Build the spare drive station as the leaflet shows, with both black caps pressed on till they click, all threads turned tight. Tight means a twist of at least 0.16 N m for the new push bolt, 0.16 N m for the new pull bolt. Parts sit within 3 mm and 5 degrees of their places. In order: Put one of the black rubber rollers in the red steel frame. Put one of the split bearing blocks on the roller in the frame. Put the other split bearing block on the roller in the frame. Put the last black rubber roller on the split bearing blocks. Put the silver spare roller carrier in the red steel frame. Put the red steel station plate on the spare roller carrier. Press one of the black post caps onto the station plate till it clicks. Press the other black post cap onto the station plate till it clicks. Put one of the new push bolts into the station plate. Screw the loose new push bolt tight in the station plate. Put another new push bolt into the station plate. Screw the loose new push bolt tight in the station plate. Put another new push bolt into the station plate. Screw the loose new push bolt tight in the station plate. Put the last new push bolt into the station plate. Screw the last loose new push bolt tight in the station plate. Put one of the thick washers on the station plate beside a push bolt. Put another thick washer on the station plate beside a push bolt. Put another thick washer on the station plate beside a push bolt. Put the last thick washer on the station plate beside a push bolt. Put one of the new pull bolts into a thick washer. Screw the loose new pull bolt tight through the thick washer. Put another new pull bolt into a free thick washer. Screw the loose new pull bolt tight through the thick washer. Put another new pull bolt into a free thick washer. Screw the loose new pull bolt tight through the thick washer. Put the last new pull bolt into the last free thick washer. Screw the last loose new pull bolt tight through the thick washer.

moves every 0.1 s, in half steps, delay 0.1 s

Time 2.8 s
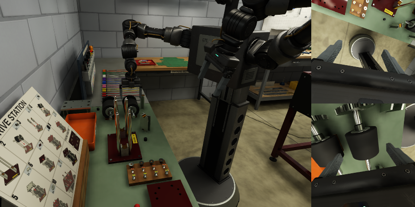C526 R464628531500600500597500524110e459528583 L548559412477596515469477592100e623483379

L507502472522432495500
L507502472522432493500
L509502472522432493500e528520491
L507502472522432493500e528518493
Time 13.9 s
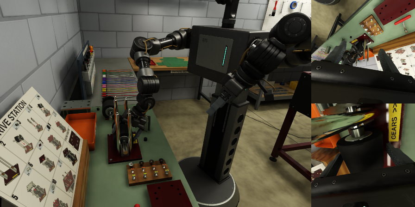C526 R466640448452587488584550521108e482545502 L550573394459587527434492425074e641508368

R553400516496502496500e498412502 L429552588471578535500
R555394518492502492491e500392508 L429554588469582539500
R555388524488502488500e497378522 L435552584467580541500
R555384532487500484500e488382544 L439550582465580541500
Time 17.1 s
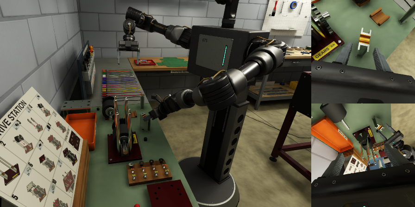C526 R462571525501588453600500503099e475516618 L494636485443567548564500577054e553559399

L488514510
L494508506
hold
hold
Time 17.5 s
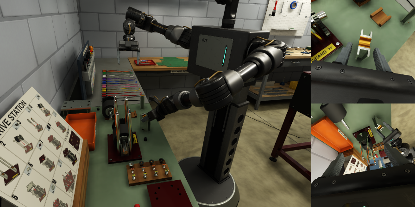C526 R462571525501588453600500503099e475516618 L491639488443567548564500577054e551561402

L502500500500500500460
hold
hold
hold
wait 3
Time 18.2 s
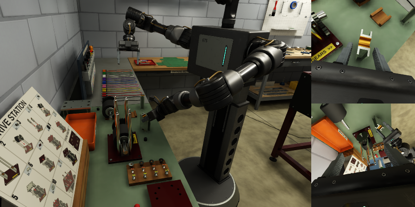C526 R462571525501588453600500503099e475516618 L491639488443567548564500577045e551562402

hold
hold
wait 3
L500474496500498502500
L498446490500494502500
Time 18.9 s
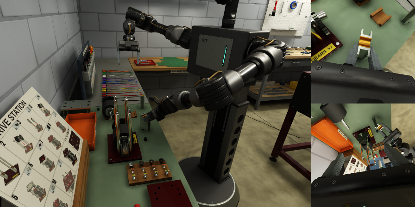C526 R462571525501588453600500503099e475516618 L491639488443567548564500577026e551562402

L489410472500482502500
L486394451500472500500
L480382433500464500500e505400470
Re502492500 L481382427500462500500e503390480
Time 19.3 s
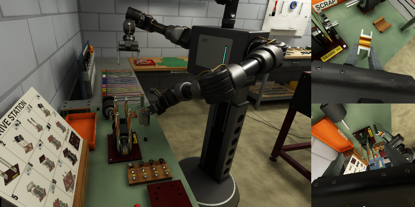C526 R462571525501588453600500503099e475516618 L490629484439567543558500581026e551552398

L477380421500458500500e504384488
L473384417500456500500e508382496
L469388411500454502500e508382506
L467390409500454502500
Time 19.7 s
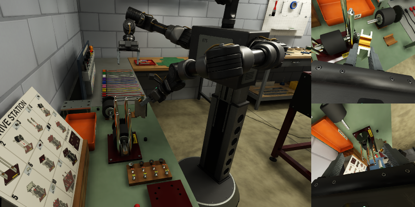C526 R462571525501588453600500503099e476515618 L486607470431567526536500593026e553531395

L465394405500454502500
L461396401500454500500
L457402398500456500500
L457408400500458500500
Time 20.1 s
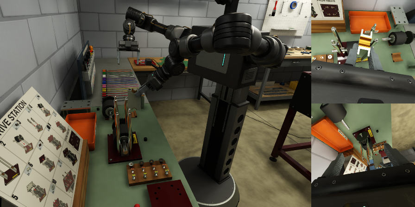C526 R462571525501588453600500503099e476515618 L480587453426567505507500600026e555511397

L461422407500464502500e518448509
L467444423500472502500e512466506
L480486451500484502500e502492502
L491516478500492500500
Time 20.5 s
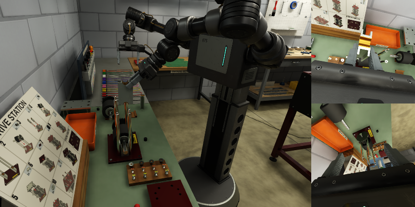C526 R462571525501588453600500503099e476515618 L471569433427567485480500598026e559501399

L498524494
hold
L502500500
hold
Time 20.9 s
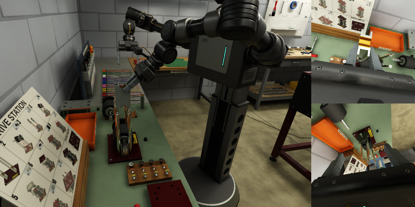C526 R462571525501588453600500503099e476515618 L470572430428567483477500597026e558502399

hold
hold
L500506500
L498514500
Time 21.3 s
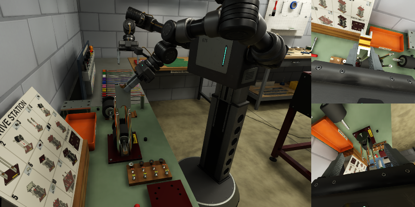C526 R462571525501588453600500503099e476515618 L470572430428567483477500597026e558502399

L500528500
L500536500
L502536500
L500528500
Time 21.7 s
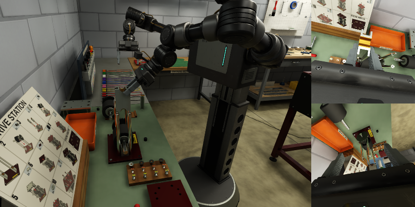C526 R462571525501588453600500503099e476515618 L470577430428567483477500597026e557506398

L502522500
L502518502
hold
L500504500
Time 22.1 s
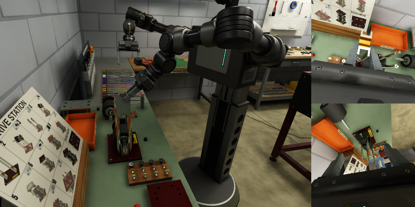C526 R462571525501588453600500503099e476515618 L470582430428567483477500597026e555509398

hold
hold
hold
hold
L502516500
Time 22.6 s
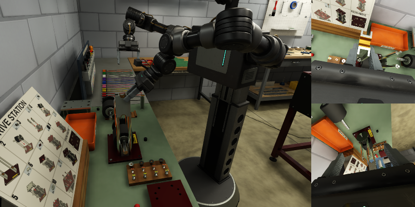C526 R462571525501588453600500503099e476515618 L470583430428567483477500597026e555510398

L502538500
L502560500
L500568500e488546498
L502574500e488552498
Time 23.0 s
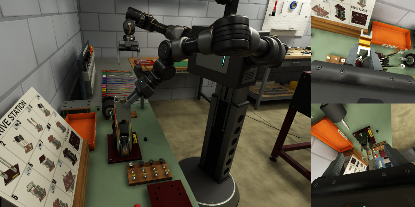C526 R462571525501588453600500503099e476515618 L470589430428567483477500597026e554514397

L502576500e490554498
L502576500e492556498
L502574500e490554500
L502576500e496556500
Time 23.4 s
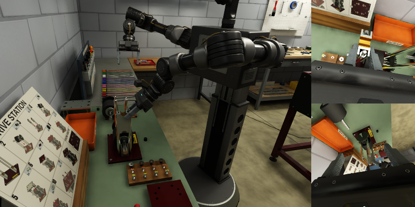C526 R462571525501588453600500503099e476515618 L470605430428567483477500597026e552525397

L502574500e494554502
L502564500
L502550500
L502534502
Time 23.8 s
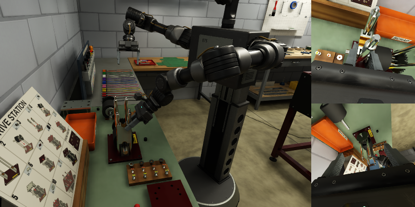C526 R462571525501588453600500503099e476516618 L470619430428567483477500597026e551535397

L502522502
hold
L500504500500500500518
hold
